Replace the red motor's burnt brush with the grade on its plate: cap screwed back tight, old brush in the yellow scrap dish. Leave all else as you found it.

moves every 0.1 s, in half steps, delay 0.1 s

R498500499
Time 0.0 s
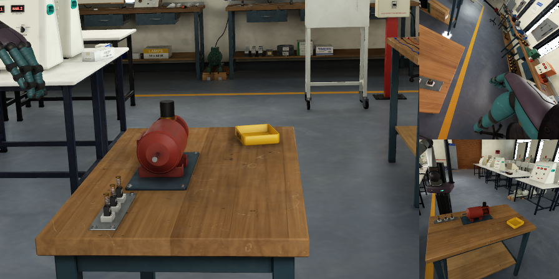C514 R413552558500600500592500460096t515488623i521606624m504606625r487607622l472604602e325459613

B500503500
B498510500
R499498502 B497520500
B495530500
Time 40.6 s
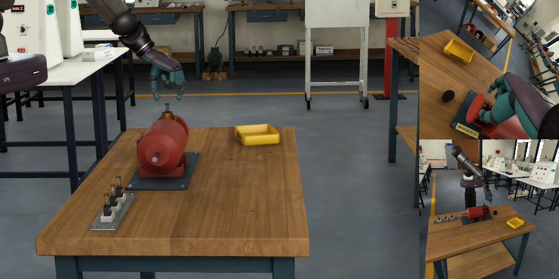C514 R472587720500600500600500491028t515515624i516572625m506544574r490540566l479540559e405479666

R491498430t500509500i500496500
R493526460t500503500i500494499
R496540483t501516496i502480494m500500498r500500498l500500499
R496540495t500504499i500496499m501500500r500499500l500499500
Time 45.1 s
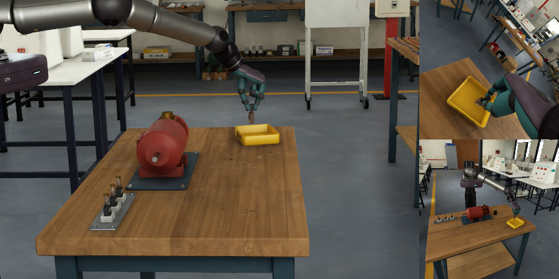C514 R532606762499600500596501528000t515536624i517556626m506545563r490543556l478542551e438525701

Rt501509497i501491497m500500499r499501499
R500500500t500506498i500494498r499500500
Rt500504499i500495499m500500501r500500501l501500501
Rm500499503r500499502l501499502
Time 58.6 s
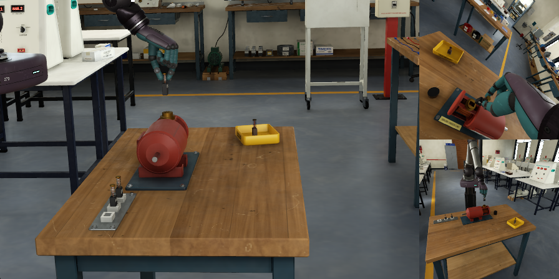C514 R471573708500600500600500491000t515535625i516557626m506544566r490541559l479541553e387453713

hold
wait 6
R495498497
hold
R496498495
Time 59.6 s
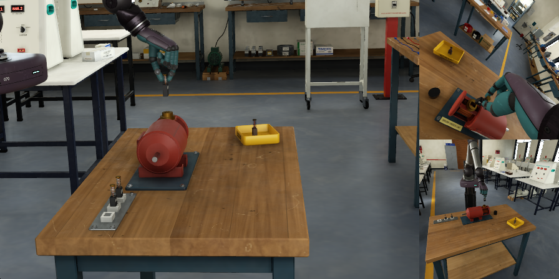C514 R471573709500600500600500491000t515535625i516557626m506544566r490541559l479541553e388453713

hold
hold
hold
R497514498
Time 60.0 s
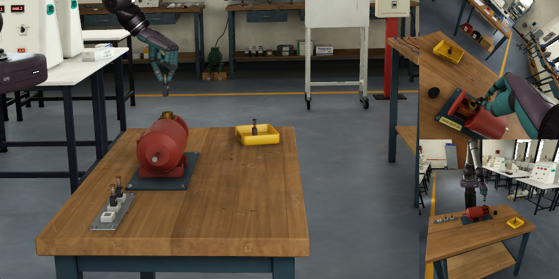C514 R471573708500600500600500491000t515535625i516557626m506544566r490541559l479541553e388453713

R498528496
R499540494
R500544496
R499540497
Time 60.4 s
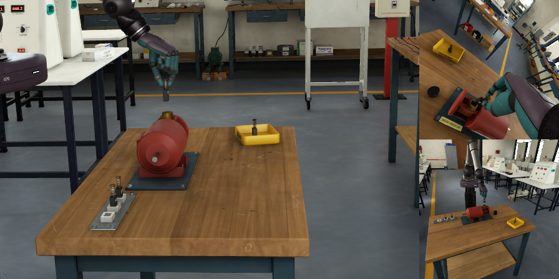C514 R471577708500600500600500491000t515535625i516557626m506544566r490541559l479541553e390454711

R498534499
R497526498
R497522498
R497520498
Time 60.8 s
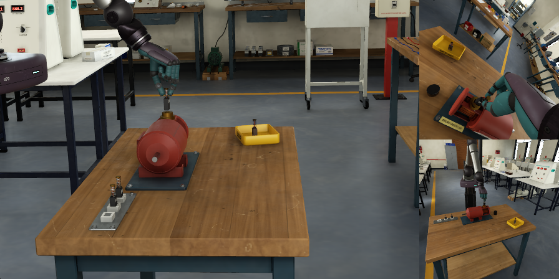C514 R471583708500600500600500491000t515535625i516557626m506544566r490541559l479541553e395457709

R498518499
R497522501
R497526501
R498528499
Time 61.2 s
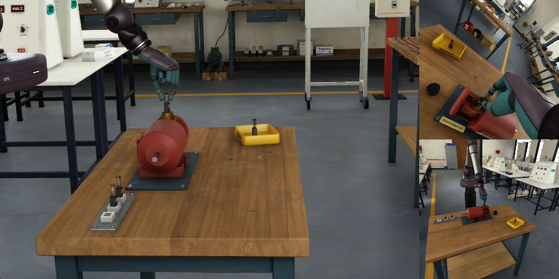C514 R471586708500600500600500491000t515535625i516557626m506544566r490541559l479541553e398458707

R497530498
R497530498
R496528500
R496520500
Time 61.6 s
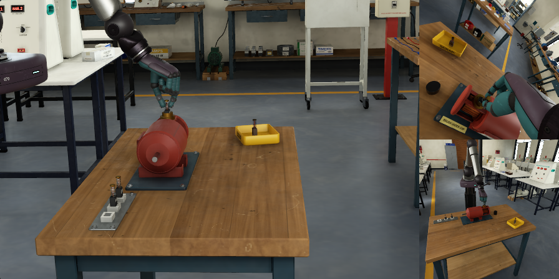C514 R471591708500600500600500491000t515535625i516557626m506544566r490541559l479541553e402461706

hold
hold
hold
hold
R498500499
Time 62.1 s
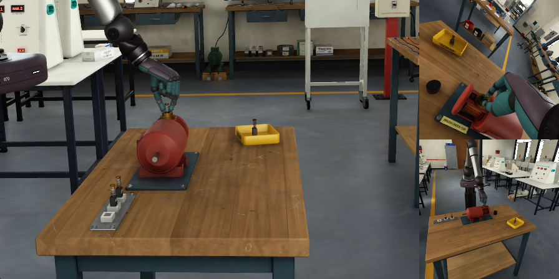C514 R471593708500600500600500491000t515536625i516557626m506544566r490541559l479541553e404462705

Rt500503499i500497499
R498500499500496500500t500499500i500500501
Rt500498500i500502500
R497500498500500500500t500496500i500504500
R498488499t500490500i499510499m500500502r500500502l500500501
R497468501t500492500r500498503
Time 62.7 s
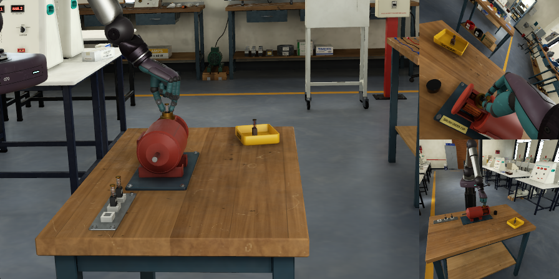C514 R471593708500600500600500493003t515533625i516559626m506544566r490541559l479541553e404463704

R497448501t500495500m500500502r500498503l500499502
R497436498i500502500m500500502r500498503
R497442498m500500502r500500502l500500502
R498460499m500500502r500500502l500500502
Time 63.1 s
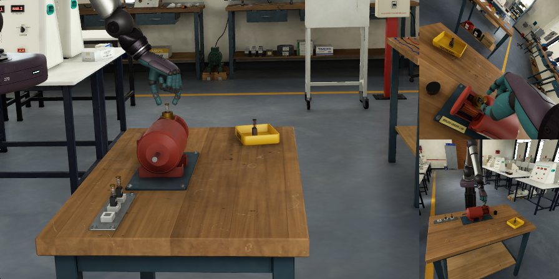C514 R471587708500600500600500492015t515526625i515568626m506544569r490539562l478540555e399459707

Rm500500502r500500502
Rm500500502r500500502l500500502
Rm500500502
Rm500500502r500501501
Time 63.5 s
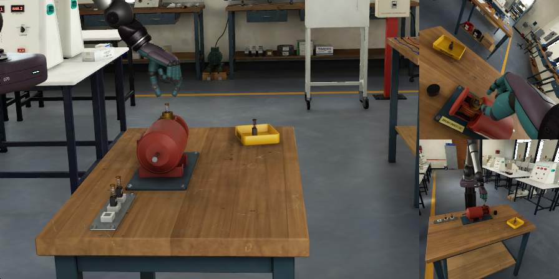C514 R471583708500600500600500492015t515526625i515568626m506544571r490539565l478540557e396457708

Rm500500502l501499502
Rt500499500i500501500m500500502
Rt500491502i501511502m499500512
Rt500478502i503523502m498511533
Rt500468499i506531499m497541547
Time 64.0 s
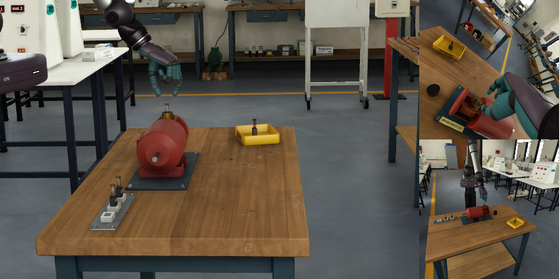C514 R471583708500600500600500492019t515524625i516571626m506543576r490540566l479539560e395457708

Rt500471496i506524497m499554539
Ri505516497m502549518
Ri503507498m503528502
Rm502512499
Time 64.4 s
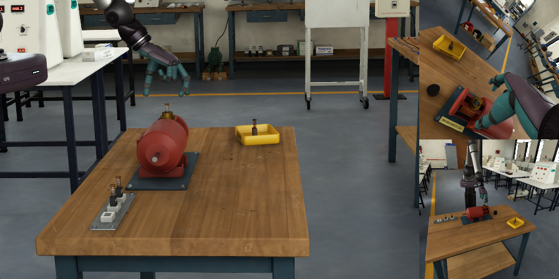C514 R471583708500600500600500492093t515490624i522603625m505594626r490540566l479539560e395457708

hold
hold
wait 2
R498510518t500509502i500494501m500495500
R499526542t500518502i500484501m500488500
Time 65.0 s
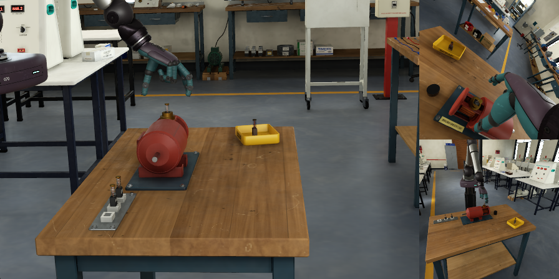C514 R471583708500600500600500492096t515488623i524606624m506606625r490540566l479539560e395457708

R502546575i500485501m500488500
R504564600t500512500i500488500m500488500
R505582618t500511500i500488500m500488500
R506594628t500507500i500495500m500488500
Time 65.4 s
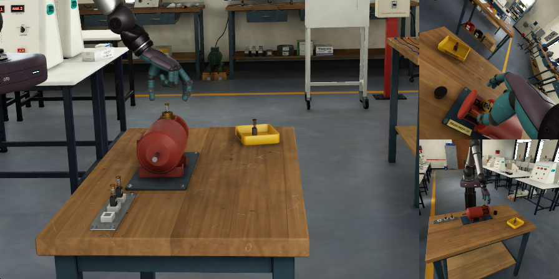C514 R472587714500600500600500492073t515504625i524590625m506594625r490540566l479539560e400460716

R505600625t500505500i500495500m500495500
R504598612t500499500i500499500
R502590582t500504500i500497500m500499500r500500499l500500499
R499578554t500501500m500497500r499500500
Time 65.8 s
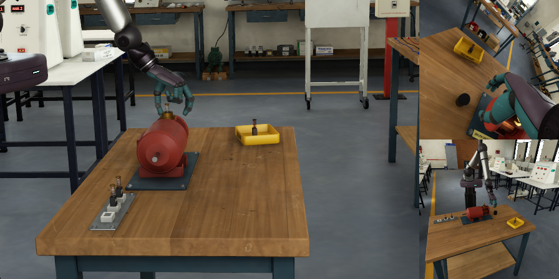C514 R474603736500600500600500492056t515512625i524582625m506583625r490540566l479539560e409471733

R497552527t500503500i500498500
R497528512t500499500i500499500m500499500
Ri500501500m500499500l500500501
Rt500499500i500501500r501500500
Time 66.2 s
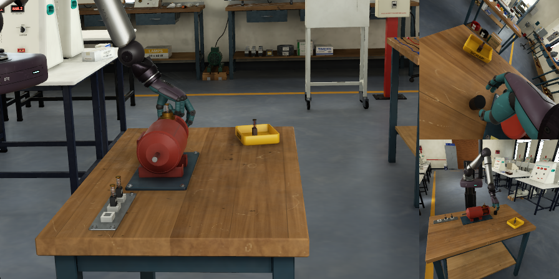C514 R474613743500600500600500492051t515514625i524580625m506581625r490540566l479539559e414479739

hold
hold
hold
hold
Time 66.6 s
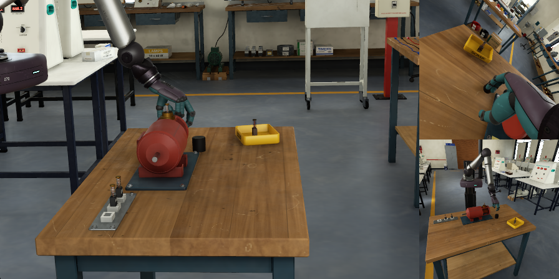C514 R474614743500600500600500492052t515513625i524580625m506580625r490540566l479539560e414480739

R513500491
R528502487
R546502477
R555504474
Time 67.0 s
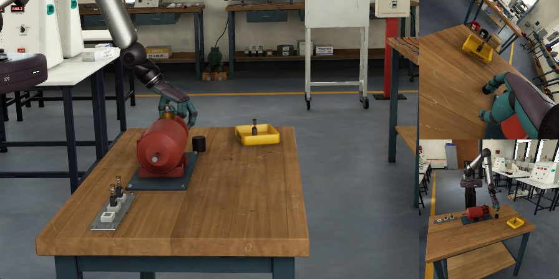C514 R476614742500600500600500492052t515513625i524580625m506580625r490540566l479539560e415480739

R555502474
R548502477
R531500485
hold
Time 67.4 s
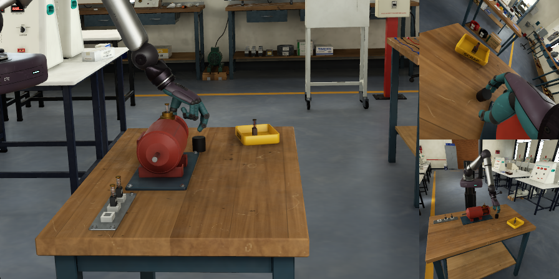C514 R485615738500600500600500492052t515513625i524581625m506580625r490540566l479539560e418483736

hold
hold
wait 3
R514498493
R528498490
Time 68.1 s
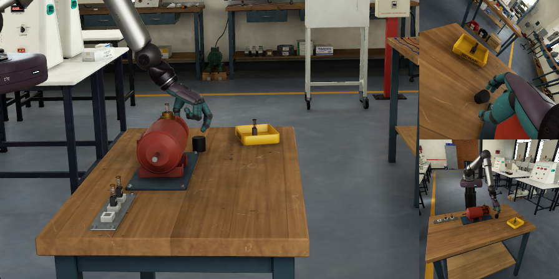C514 R486615737500600500600500492052t515513625i524581625m506580625r490540566l479539560e419484736

R529498488
hold
hold
R501498498
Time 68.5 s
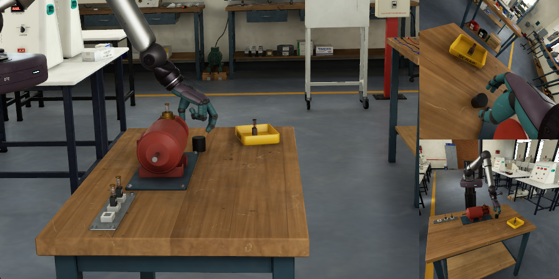C514 R490615736500600500600500492052t515513625i524581625m506580625r490540566l479539560e420485735

hold
hold
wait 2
R498510499
R500524500
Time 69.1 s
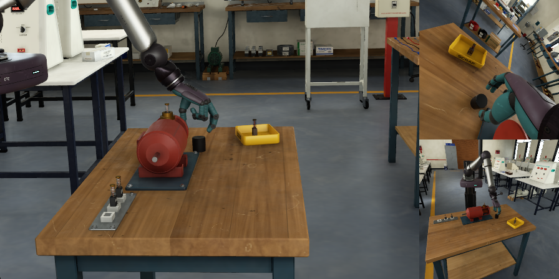C514 R491615736500600500600500492052t515513625i524581625m506580625r490540566l479539560e421485735

R500538500
R500544500
R498544499
R497536501
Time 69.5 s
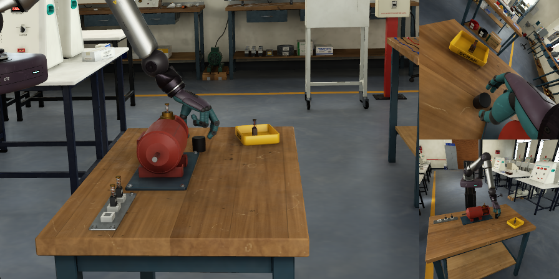C514 R491620736500600500600500492052t515513625i524581625m506580625r490540566l479539560e423489735

R496524500
R497512498
hold
hold
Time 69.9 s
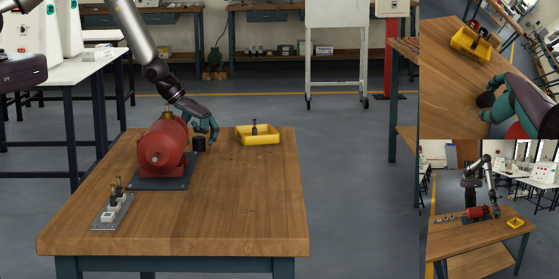C514 R491624736500600500600500492052t515513625i524581625m506580625r490540566l479539560e425493734

hold
Rt500506500i500494500m500494500
Rt500512500i500488500m500488500
Rt500512500i500488500m500488500
Rt500504500i500496500m500499500
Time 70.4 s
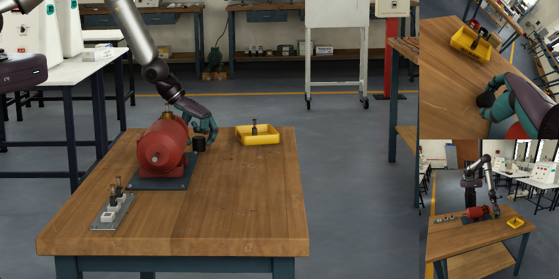C514 R491624736500600500600500492037t515521625i524572626m506572625r490540566l479539560e425493734

Rt501512497i499494499m500495498r500500499l500500499
Rt503529490i498487496m499487494r500500497l501500497
Rt505542481i497478492m499479491
Ri498477492m499479491r500500497l501500497
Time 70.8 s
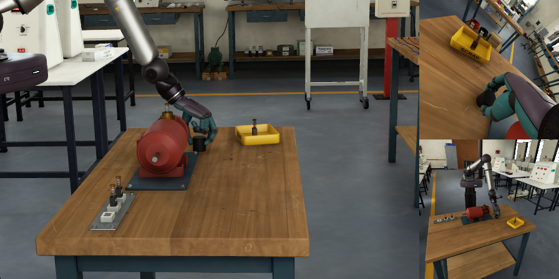C514 R491624736500600500600500492030t515525624i523571625m506569625r491540564l479539558e425493734

R498494499t505541481i498475491m500478491r500500497l501500497
R498476499500490500500
R497452498500474500500t504540481r500500497l500500498
R493434493502448501500t504538483i496478493m498481492r499500497l500500498
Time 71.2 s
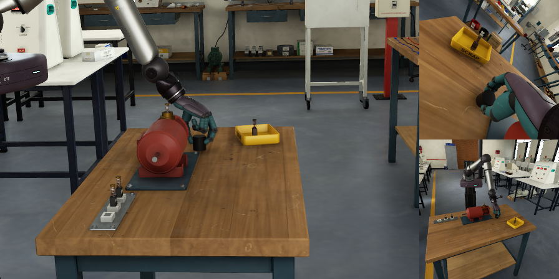C514 R491623736500600500600500494029t515526624i525570625m507569625r491540561l480539555e425492734

R488424490502422501500t503534486i496481494m498483493l500500498
R488420485503404499500t503530489i497483495m499485495r500501498l500501498
R486418481501392498500t503528490
R488418478502388497500m500486495r500501499l500501499
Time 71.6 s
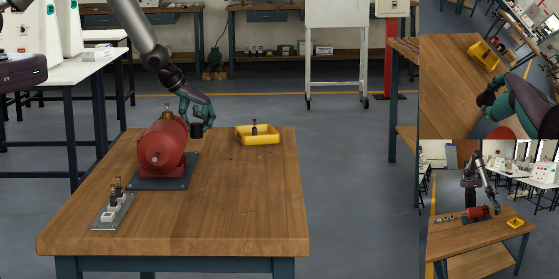C514 R489613735498600500595502532029t515525624i523570625m506569625r490540558l479540553e425485709

R487420472502380497500t503528490i498484495r499501499l500501499e455576249
R485418464502370497500
R482418458502362497500t503530489i498483495m499485494r500501499l500501499
R479420455504356498500t503532488i498481495m499484494r500502499
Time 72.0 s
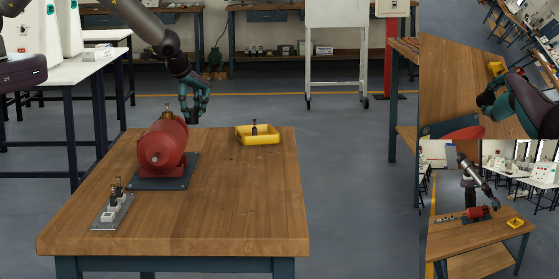C514 R487602732499600498557502582029t515525624i524570625m506569625r490541557l478541552e419492672

R474424455504354500500
R470430454504354500500t504533488m500483494
R467434455503354502500
R464436453503354502500t503531488m500485494
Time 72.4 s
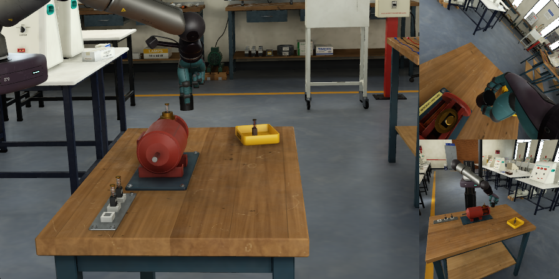C514 R484592726501600499494501600029t515525624i524570625m506569625r490543556l478542551e418506660

R460438451501352503500t503530489i498483495
R458438447501352503500t503529490i498484495m500486495
R451446440500354504500
R448454433500358504500t503528490m499487495e512480534
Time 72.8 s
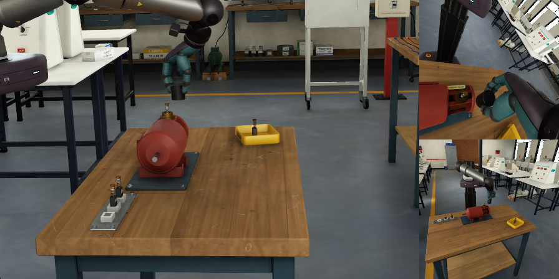C514 R478582718502600500420502560029t515525624i524569625m507568625r490543556l478542551e424509667

R453480441500378504500t503527491i497485496e505488518
R463508454500406504500t503528490
R477522473498440503500t503530489i498483495m500486495
Rt503531488m500485494
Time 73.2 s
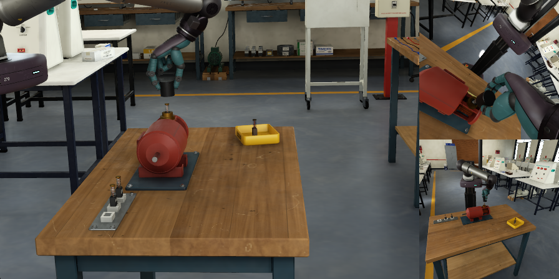C514 R472579709501600501400501502029t515525624i523570625m506568625r490543556l478542551e425506670

R493510496499486502500t503532488i498481494
Ri497482494
R496500500
hold
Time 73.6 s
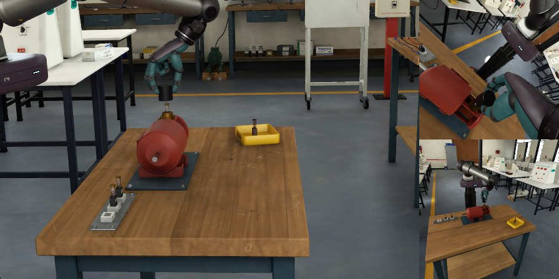C514 R471581708500600500400500492029t515525624i524569625m506568625r490543556l478542551e425507671

hold
R497512501
R497524501t503533487i498481494m500484494
R499536502
R499538502
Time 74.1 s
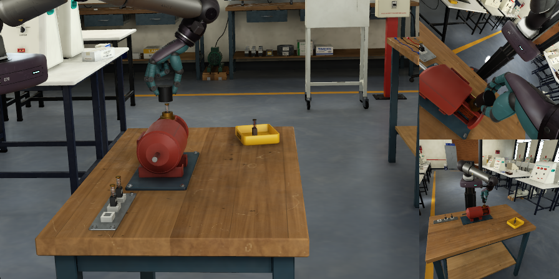C514 R471582708499600500400499492029t515525624i523569625m506568625r490543556l478542551e426508671

R497534501
R497530501
R498522499
R498518499t504532488i498482495m499485494
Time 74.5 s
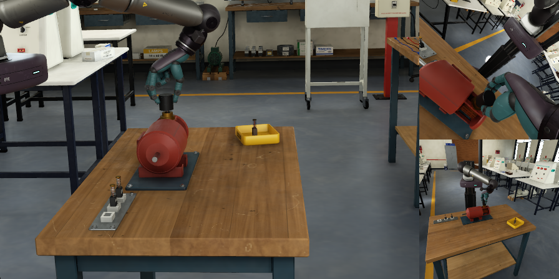C514 R471588709499600500400499492029t515525624i524569625m507568625r490543556l478542551e427511671

R498514496
R495512497
R493508496
Rt504531489i497484495m499486495
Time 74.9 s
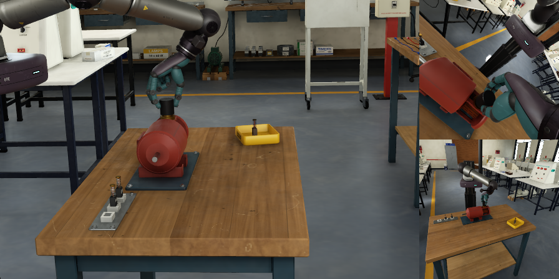C514 R471591709500600500400500492029t515524624i524569625m507568625r490543556l478542551e427512672

hold
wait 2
R495502497500544500500
R495502497500590500500t505533488
R495502497500628500500e458508425
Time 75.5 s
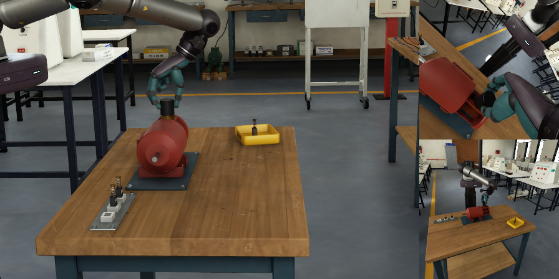C514 R471591709500600500400500492029t514523624i523568625m506567625r490543556l478542551e427512671

R493502496500646500500
R493502496502652501500
R495502497502654501500
R495502497502654501500t507534488i498484495
